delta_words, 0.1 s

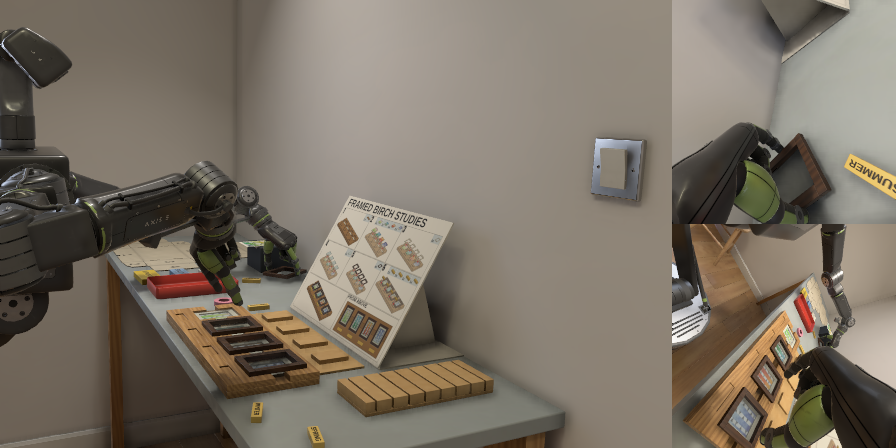R -174 296 1090, 36 91 22, -51 0 86, 47, tips 15 4 125, 15 90 126, 6 43 74, -10 41 66, -21 39 60. L -134 436 1845, 13 97 21, -88 2 47, 52, tips 15 -1 125, 15 -91 125, 6 -44 65, -9 -41 58, -21 -40 53. Base. Camera 461, 0 16 99, 100 -3 0

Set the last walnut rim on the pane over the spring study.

Rt500500500i500499500m500500500r500500500l500500500 L left 7 up 18 near 15 cw 2 close 15t500489500i500510501m500500498r499499499l500500499 B500500500
